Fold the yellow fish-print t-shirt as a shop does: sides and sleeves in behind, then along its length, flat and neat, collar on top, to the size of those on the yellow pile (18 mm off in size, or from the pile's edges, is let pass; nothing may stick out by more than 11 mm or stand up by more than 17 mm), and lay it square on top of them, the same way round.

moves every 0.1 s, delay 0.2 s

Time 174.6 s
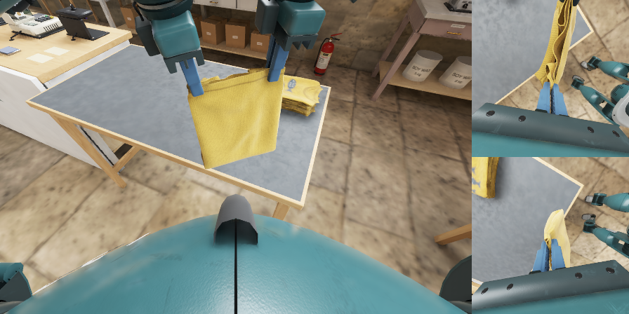C552 R515551339493599512528514405006e582493295 L480550327509598518528515405004e404521306 E500552

B497495500
hold
B499499501
B500498502
B500496503
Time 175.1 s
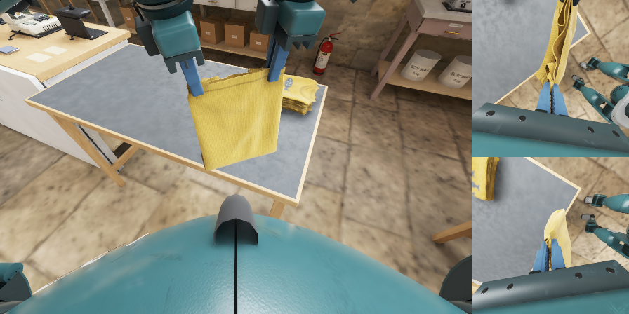C552 R515551339493599512528514405006e582493294 L480550327509598518528515405004e404521305 E500552

B500493504
B500491505
B500489507
B500486508
B500484510
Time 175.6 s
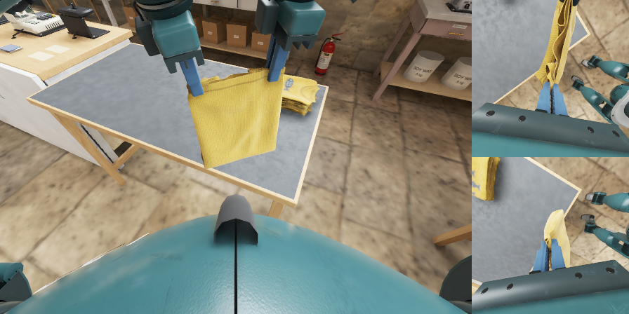C552 R515551339493599512528514405006e582493294 L480550327509598518528515405004e404521305 E500552

B500482511
B500480512
B500478514
B501476515
B501474516
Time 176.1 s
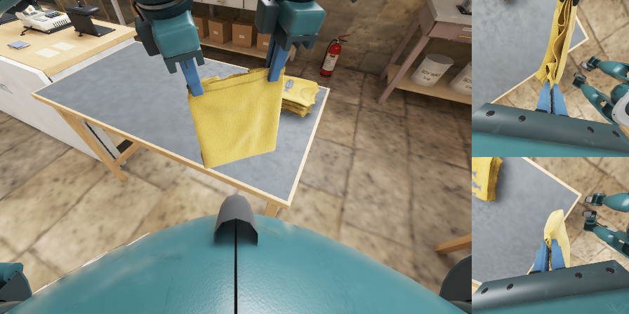C552 R515551339493599512528514405006e582493294 L480550327509598518528515405004e404521306 E500552

B501472517
B500470519
B500469520
B500468520
B501466521
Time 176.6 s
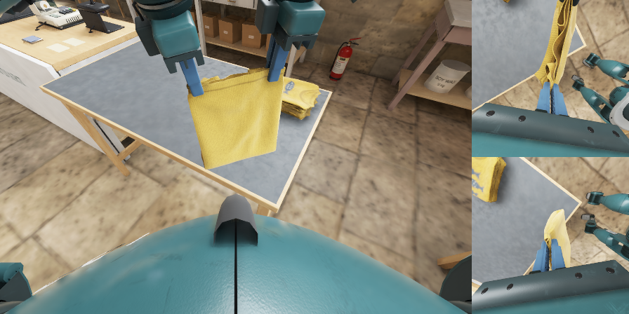C552 R515551339493599512528514405006e581493293 L480550327509598518528515405004e403521306 E500552

B501464522
B501463522
B501463523
B501462524
B501461525
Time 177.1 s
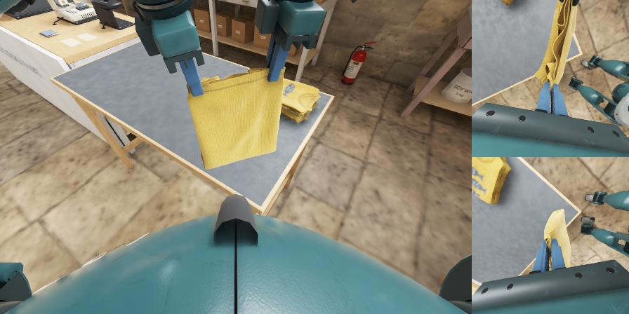C552 R515551339493599512528514405006e581493293 L480550327509598518528515405004e403521306 E500552

B501460525
B501459525
B501458526
B501458526
B501459526
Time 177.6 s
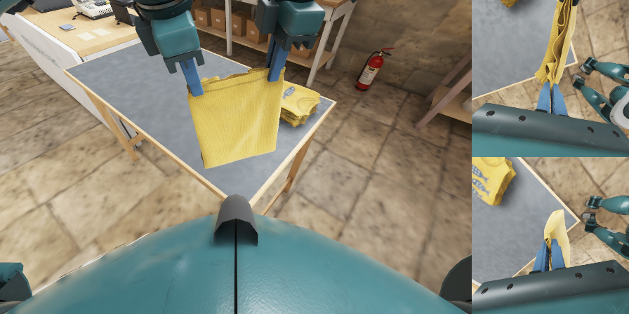C552 R515551339493599512528514405006e581493293 L480550327509598518528515405004e403521306 E500552

B501459526
B501459525
B501459525
B501459525
B501459525
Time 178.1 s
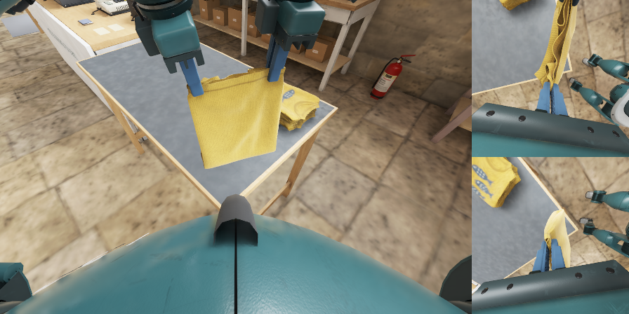C552 R515551339493599512527514405006e581493293 L480550327509598518528515405004e403521306 E500552

B501461524
B501461525
B501462524
B501463523
B501465521
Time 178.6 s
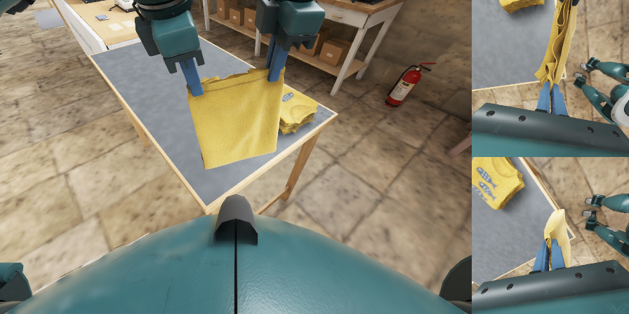C552 R515551339493599512527514405006e581493293 L480550327509598518528515405004e403521306 E500552

B501466521
B501467521
B500469520
B500470518
B500472517
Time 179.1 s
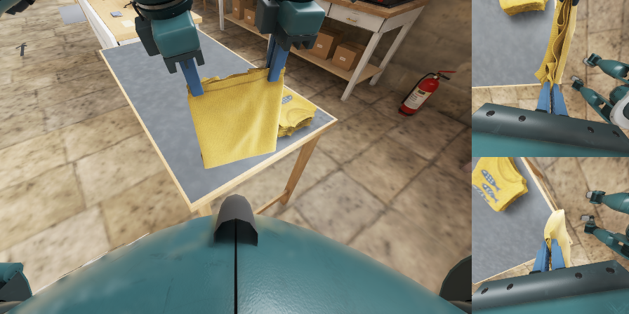C552 R515551339493599512527514405006e581493293 L480550327509598518528515405004e403521306 E500552

B501473516
B501476515
B501478514
B500480513
B500482511
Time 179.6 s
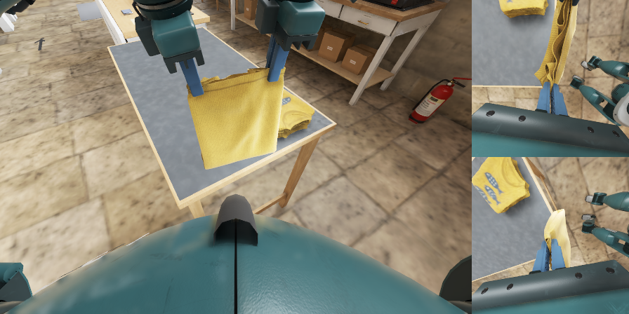C552 R515551339493599512527514405006e582493294 L480550327509598518528515405004e404521306 E500552

B500484510
B500486509
B500489507
B500491505
B500493504
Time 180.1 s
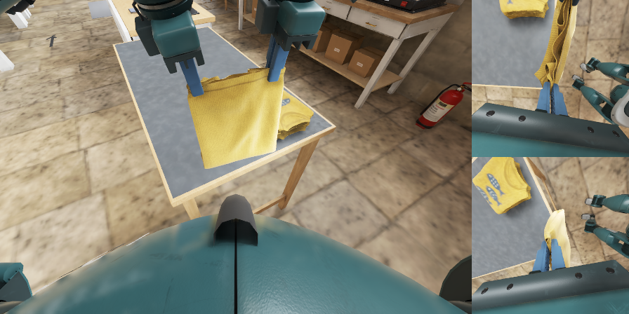C552 R515551339493599512527514405006e582493294 L480550327509598518528515405004e404521305 E500552

B500495503
hold
hold
hold
hold
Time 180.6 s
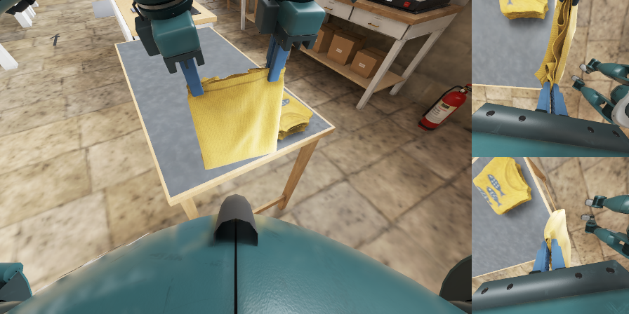C552 R515551339493599512527514405006e582493294 L480550327509598518528515405004e404521305 E500552

hold
hold
hold
hold
hold
hold
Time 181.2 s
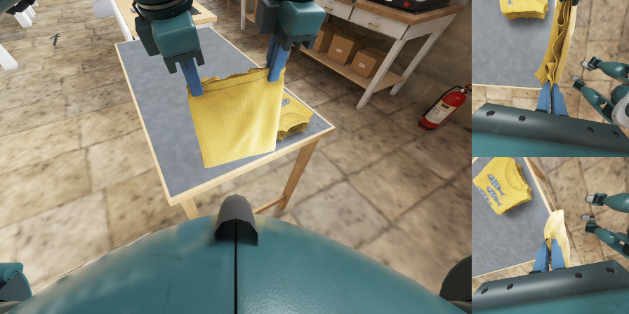C552 R515551339493599512527514405006e583493294 L480550327509598518528515405004e405521305 E500552

hold
hold
hold
hold
hold
hold
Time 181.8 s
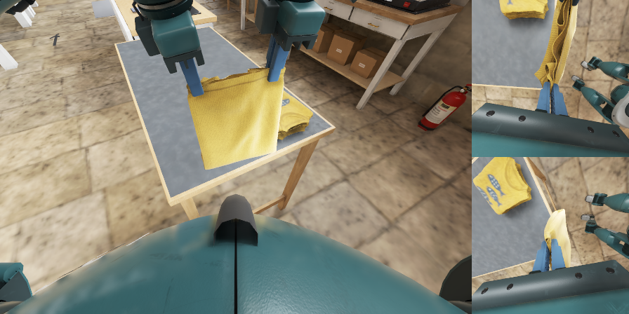C552 R515551339493599512527514405006e583493294 L480550327509598518528515405004e404521305 E500552

hold
hold
hold
hold
hold
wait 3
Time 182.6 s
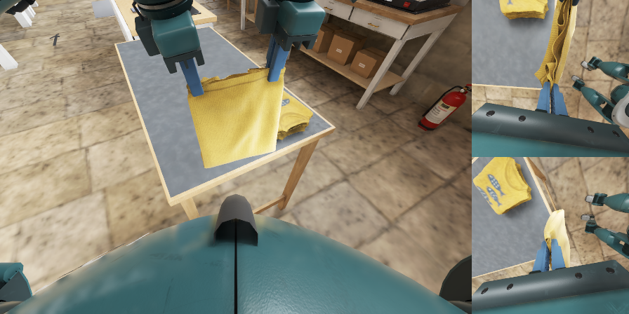C552 R515551339493599512527514405006e583493294 L480550327509598518528515405004e404521305 E500552

hold
hold
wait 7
B501499500
B504496501
B508492503
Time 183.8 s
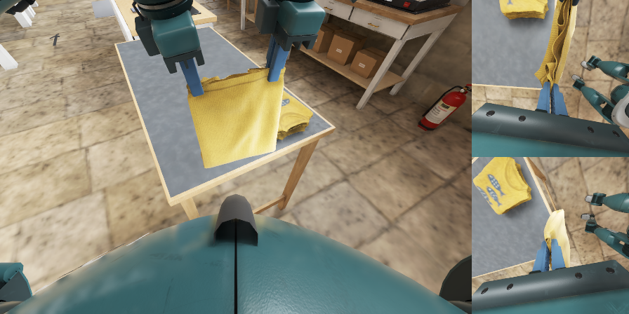C552 R515551339493599512527514405006e583493294 L480550327509598518528515405004e404521305 E500552

B513487505
B518482507
B522478508
B525474509
B529471510
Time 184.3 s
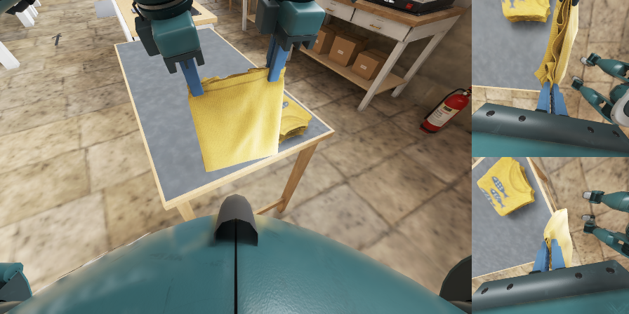C552 R515551339493599512527514405006e583493294 L480550327509598519528515405004e405521305 E500552

B532468511
B534466512
B536464513
B538463514
B538462514
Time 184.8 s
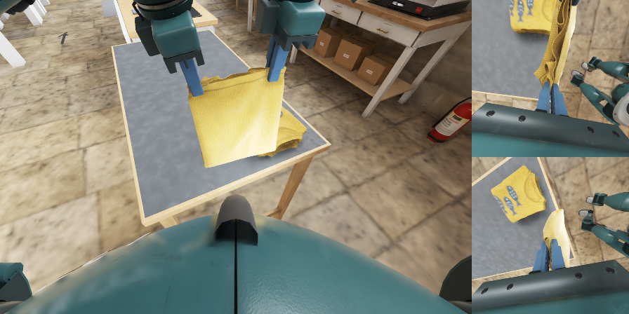C552 R515551339493599512527514405006e583493294 L480550327509598518528515405004e404521305 E500552

B538462514
B537463513
B537463513
B535465512
B533467512
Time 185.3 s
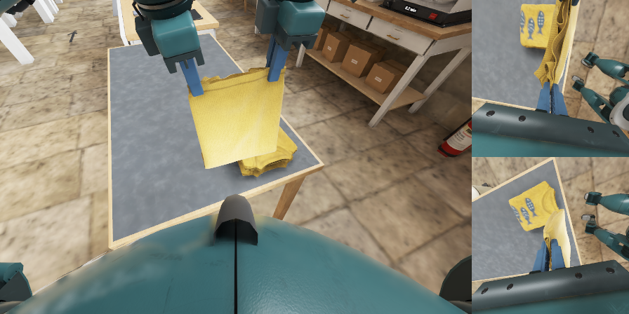C552 R515551339493599512527514405006e582493294 L480550327509598518528515405004e404521305 E500552

B530470511
B527473510
B523477508
B519480507
B515485505
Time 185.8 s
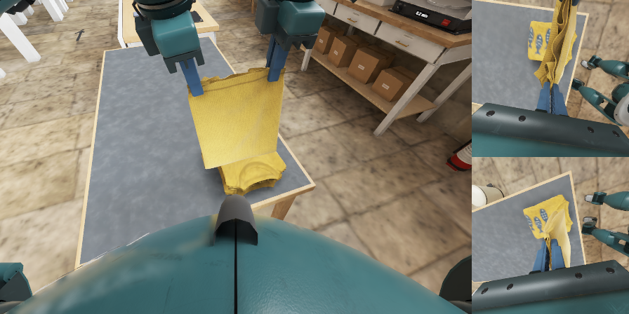C552 R515551339493599512527514405006e582493294 L480550327509598518528515405004e404521305 E500552

B511489504
B506494502
hold
hold
hold
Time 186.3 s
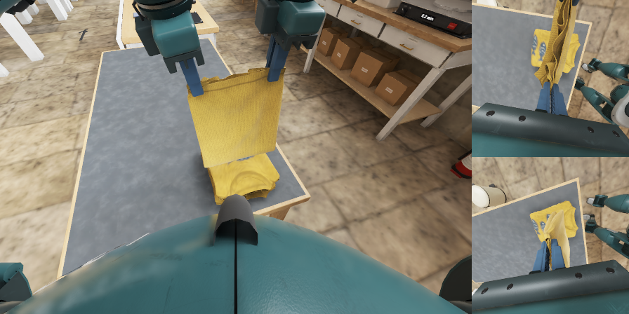C552 R515551339493599512527514405006e582493294 L480550327509598518528515405004e404521305 E500552

hold
hold
hold
hold
hold
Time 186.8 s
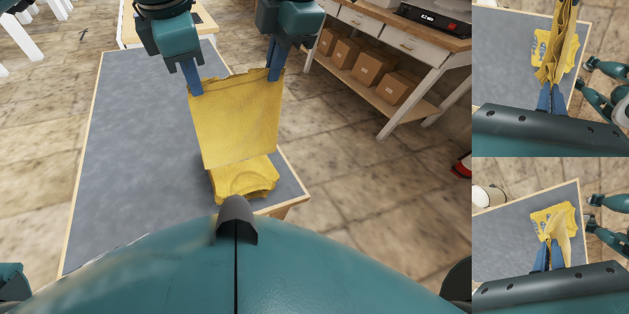C552 R515551339493599512527514405006e582493294 L480550327509598518528515405004e404521305 E500552

hold
hold
hold
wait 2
R499500502 L500500502
R499500505500499500500 L499501504
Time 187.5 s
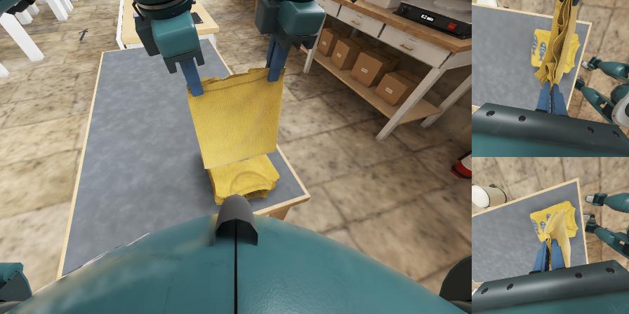C552 R515551339493599512527514405006e583493294 L480550327509598518528515405004e404521305 E500552

R498501507 L498501507
R498501509501500501500 L497501509
R497501511 L497502511501499501500
R497502513501500500500 L496503513
R496503514501500500500 L496503514502500500500
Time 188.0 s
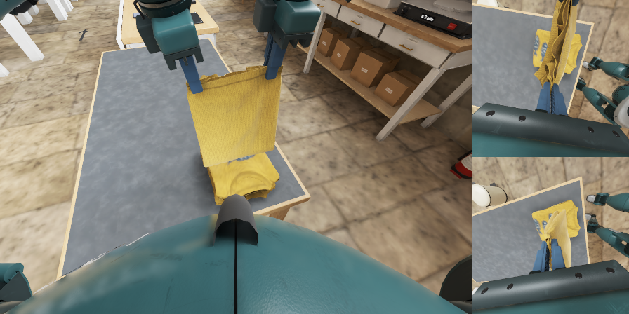C552 R514551342492599513528515405006e581494295 L479550331509598518528515405004e404522305 E500552

R495504516 L495503516502500500500
R495504518502499501500 L495504518
R495506519 L495506519502500501500
R496507520502500500500 L495507520
R495507520502500500500 L495507520502500501500
